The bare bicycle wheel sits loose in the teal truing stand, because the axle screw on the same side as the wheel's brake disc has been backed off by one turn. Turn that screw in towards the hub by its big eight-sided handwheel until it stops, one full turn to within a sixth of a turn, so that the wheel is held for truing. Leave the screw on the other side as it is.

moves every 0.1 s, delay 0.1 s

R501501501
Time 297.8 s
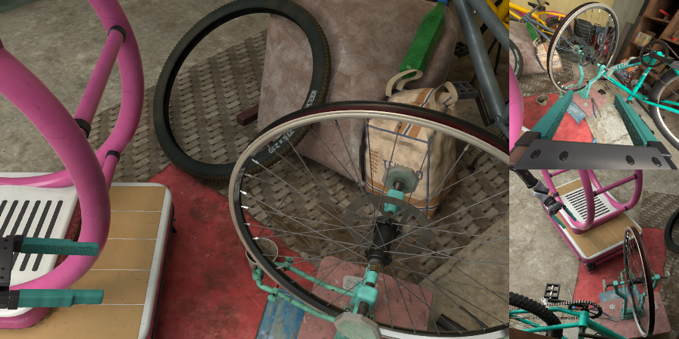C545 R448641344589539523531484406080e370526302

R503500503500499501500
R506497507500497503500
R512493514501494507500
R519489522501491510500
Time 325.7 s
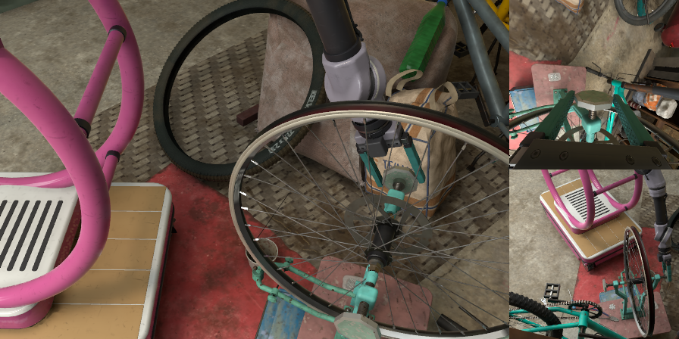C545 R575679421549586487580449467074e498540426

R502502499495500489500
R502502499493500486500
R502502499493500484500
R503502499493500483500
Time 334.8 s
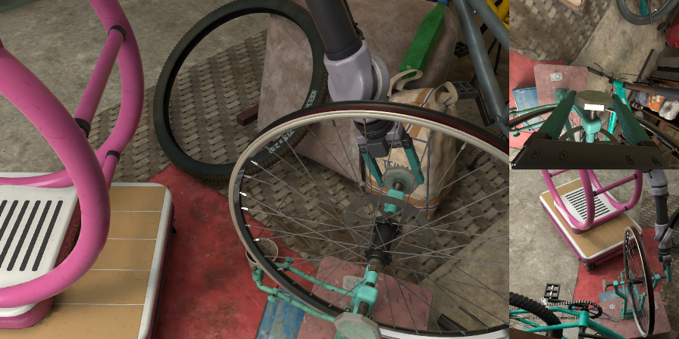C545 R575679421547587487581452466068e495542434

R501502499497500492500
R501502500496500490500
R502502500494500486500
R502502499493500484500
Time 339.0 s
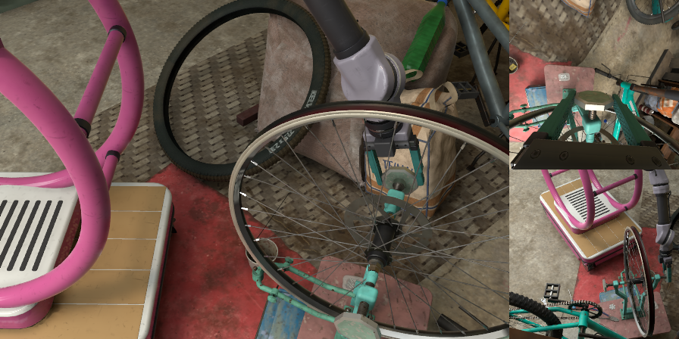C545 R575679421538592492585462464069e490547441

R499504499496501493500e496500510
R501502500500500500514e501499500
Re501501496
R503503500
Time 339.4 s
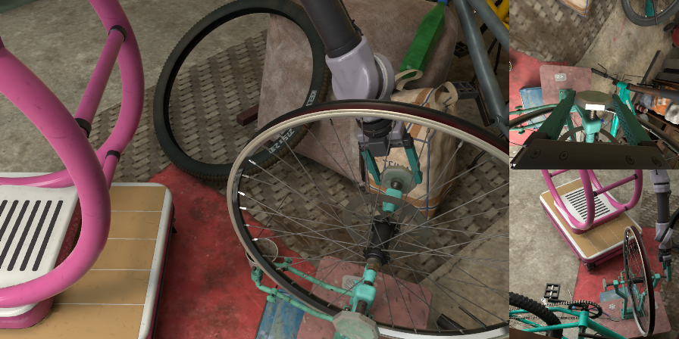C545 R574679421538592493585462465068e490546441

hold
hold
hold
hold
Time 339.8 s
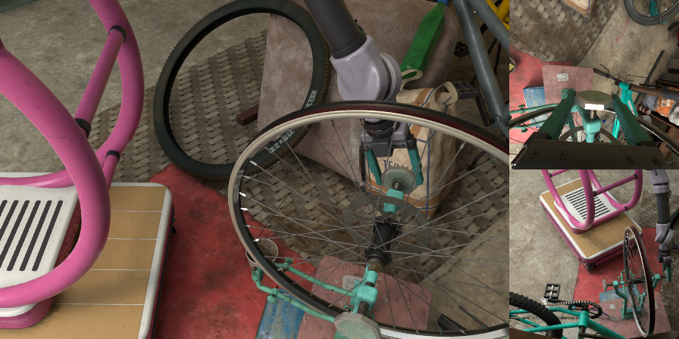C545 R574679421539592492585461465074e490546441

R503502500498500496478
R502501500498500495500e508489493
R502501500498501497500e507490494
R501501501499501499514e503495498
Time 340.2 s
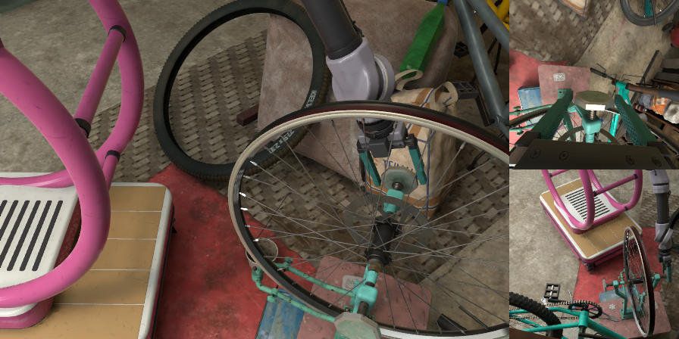C545 R574679421543590490583456466080e491544440

R500497501e502491504
R495490502e497488519
R491478503498500498500
R488470506498500497500
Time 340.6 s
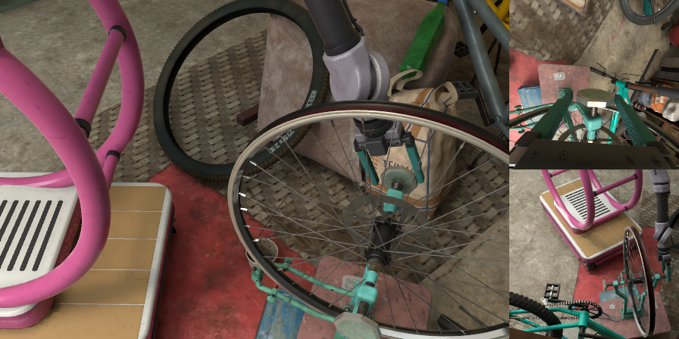C545 R572676421544589490583456465080e490539448

R484465507497501496500
R481464507495502495500
R479468509494502494500
R479472510494502494500
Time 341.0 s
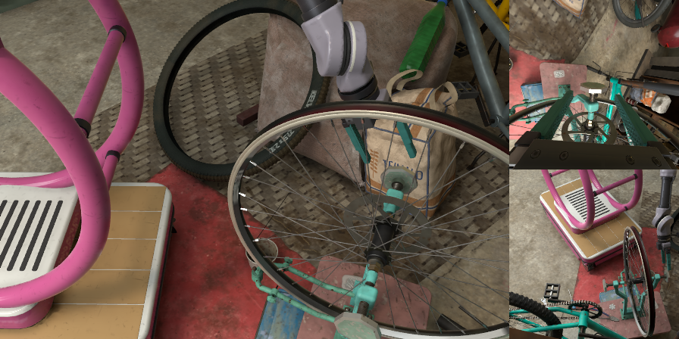C545 R566662424548586485580450467080e480536467

R483481509495502495500
R489489507496501496500
R494497503
hold
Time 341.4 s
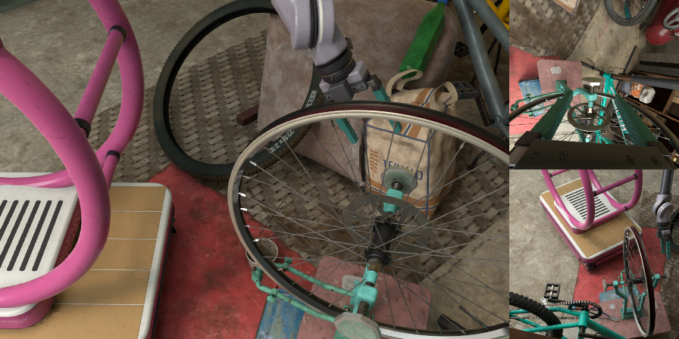C545 R558652428555581478575441469080e465536483

R501502499500501500500
hold
hold
hold
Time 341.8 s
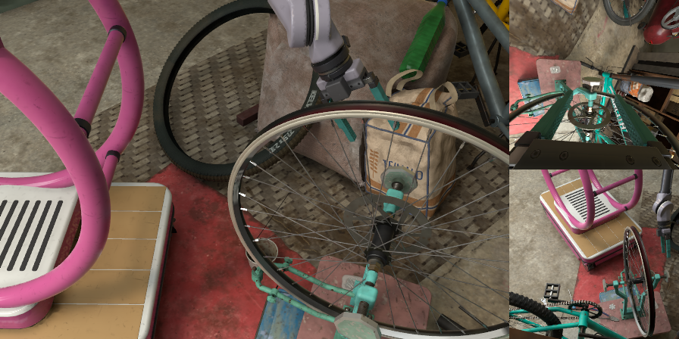C545 R558652428555581478575441469080e465536483

R501502500
hold
hold
hold
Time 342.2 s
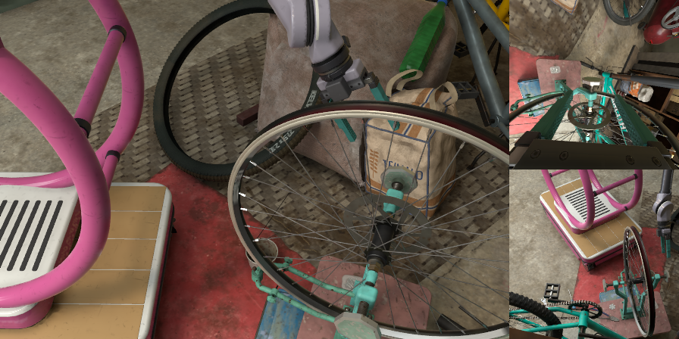C545 R558652428555581478575441469080e465536483

hold
hold
hold
hold
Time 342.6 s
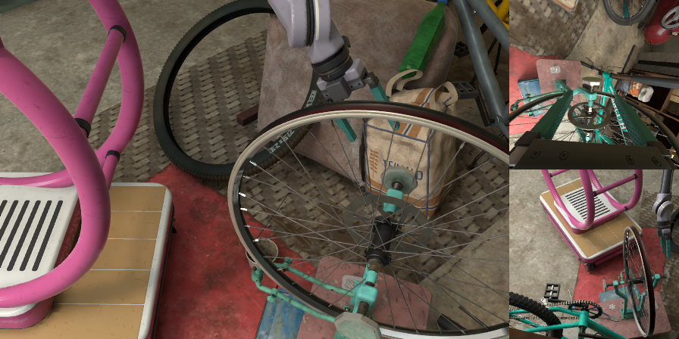C545 R558652428555581478575441469080e465536483

done
